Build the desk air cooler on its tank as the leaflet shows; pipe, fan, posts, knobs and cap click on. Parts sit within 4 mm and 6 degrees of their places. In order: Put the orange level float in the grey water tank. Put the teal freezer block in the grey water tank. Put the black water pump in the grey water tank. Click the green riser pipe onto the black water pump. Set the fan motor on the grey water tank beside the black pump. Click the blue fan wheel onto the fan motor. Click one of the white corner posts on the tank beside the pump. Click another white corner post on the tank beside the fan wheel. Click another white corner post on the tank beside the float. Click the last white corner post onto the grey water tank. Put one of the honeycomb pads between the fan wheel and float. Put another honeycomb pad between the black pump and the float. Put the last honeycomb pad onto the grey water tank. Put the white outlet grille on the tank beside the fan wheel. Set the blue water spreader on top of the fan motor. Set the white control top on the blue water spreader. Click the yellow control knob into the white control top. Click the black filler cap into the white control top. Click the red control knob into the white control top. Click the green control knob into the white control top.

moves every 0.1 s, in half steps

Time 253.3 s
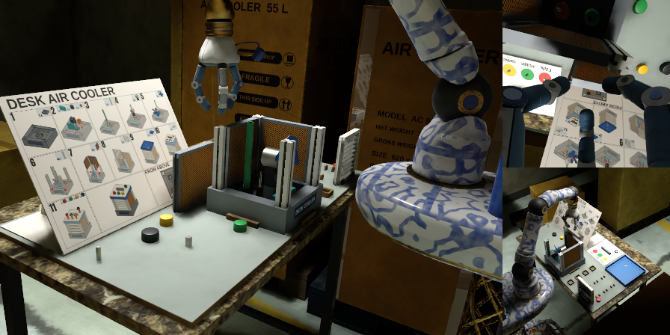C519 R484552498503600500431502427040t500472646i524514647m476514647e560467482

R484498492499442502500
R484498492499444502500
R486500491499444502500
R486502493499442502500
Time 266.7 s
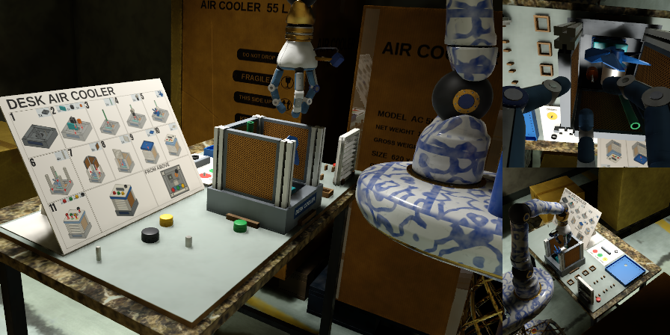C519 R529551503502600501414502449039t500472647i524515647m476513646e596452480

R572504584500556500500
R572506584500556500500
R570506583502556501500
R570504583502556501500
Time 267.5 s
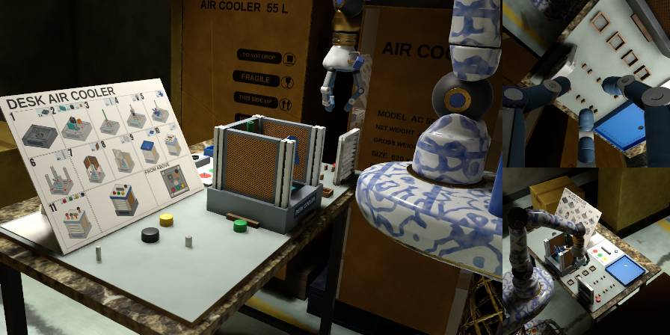C519 R560554540500600500405500532039t500472647i524515647m476513646e604451483

R568530582502550501500
R556544567503532499500
R540556549503516499500
R520552527
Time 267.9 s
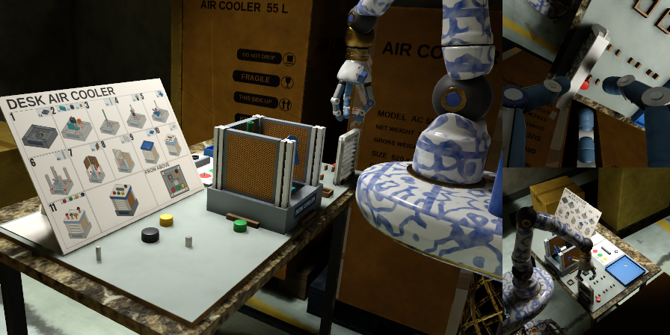C519 R572565553499600500414499551039t500472647i524515647m476513646e598452491

R507542509
R502524501
hold
R500500500500500500500
hold
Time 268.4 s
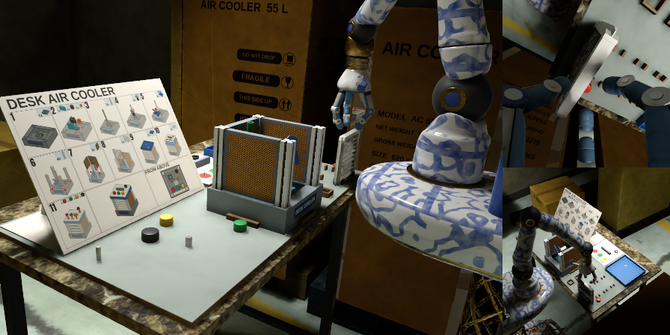C519 R572569553500600501414499551039t500472647i524515647m476513646e595454494

R500502500t500503500i498498500m502499500
R498516499t500505500i496497500m504498500
R498530499500502500500t500505500i496497500
R500530500t500505500i496497500m504498500
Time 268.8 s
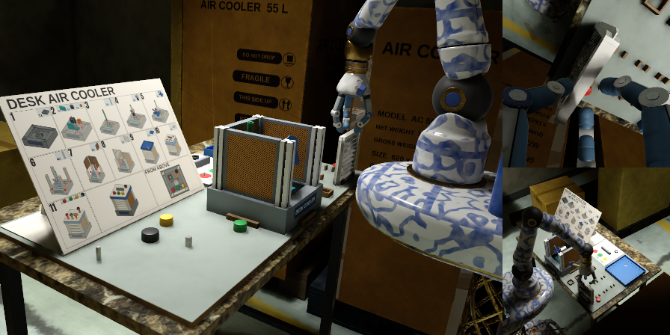C519 R572572553500600501414500551032t500477647i521512647m479512646e593454496

R502522501t500505500i496497500m504498500
R500510500500500500500t500505500i496498500m504498500
Rt500505500i495498500m504498500
Rt500500499i500500499m504497500
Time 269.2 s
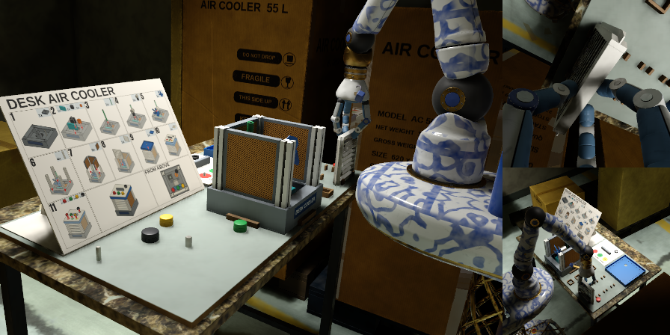C519 R572575553500600500414500552023t500481647i517510647m483511647e592455497

Ri501500500m504497500
Rt500499499m505496499
Rm505496499
Rm505496499
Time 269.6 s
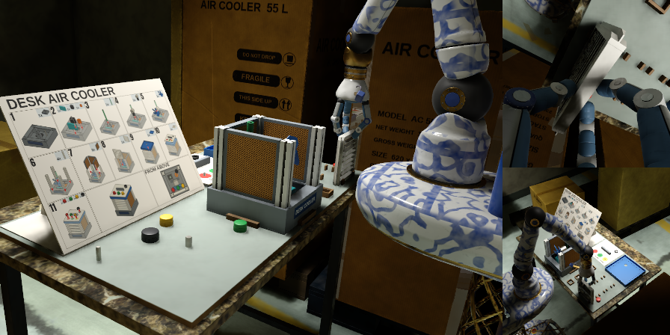C519 R572575553500600500414500552022t500479647i518511647m487509647e592455497

Rm505496500
Rt500501500m503497500
Rt500506497i492495496m507495495
R500496500t500513494i485491492m513491490
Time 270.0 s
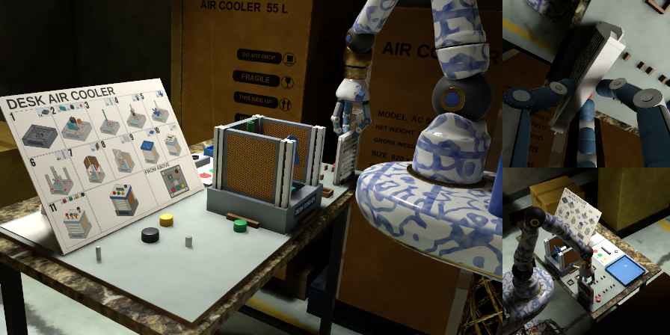C519 R572575553500600500414500552019t500479647i516510646m490507647e592455497

R500474500t500517492i481489489m518488487
R500444500i488492493m514488490
R499414497i494492496m510488492
R496392494m509488492
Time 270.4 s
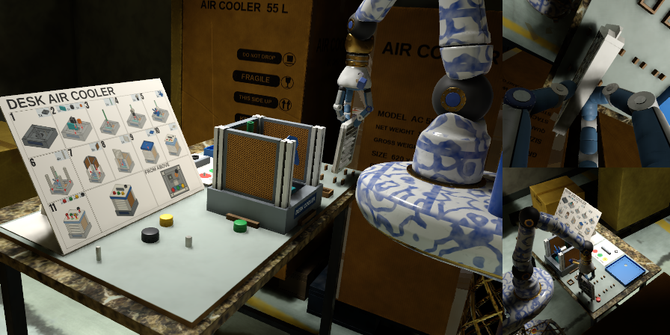C519 R572567553500600501414500552010t500480646i508507643m495507644e598453491

R490380486499500497500m508487493
R486372476497500497500
R476376461497500497500
R467386445497500497500i495492496m507486493
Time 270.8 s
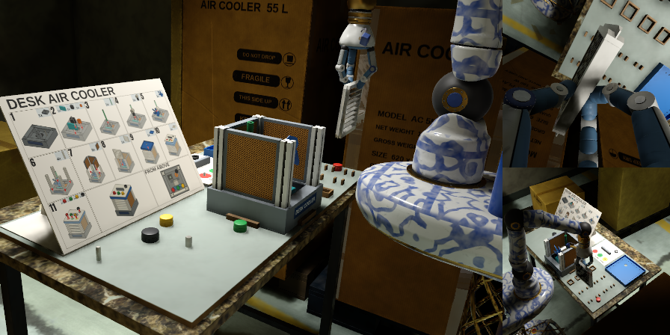C519 R568537548501600500414501552010t500480646i508506643m495506644e609451481

R453406423496500494500
R443430407496498494500m506485493
R434458395495498496500
R429478385495500496500i496492496
